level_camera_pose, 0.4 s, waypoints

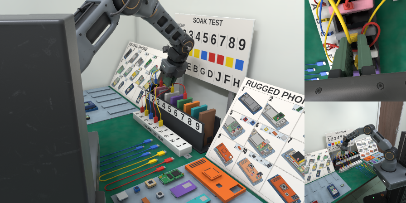R 70 321 961, -20 92 33, 85 0 53, 11. Base. Camera 1307, 0 39 92, 100 0 0
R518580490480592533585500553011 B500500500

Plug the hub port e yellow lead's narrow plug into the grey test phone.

R517583490480592533585500552000
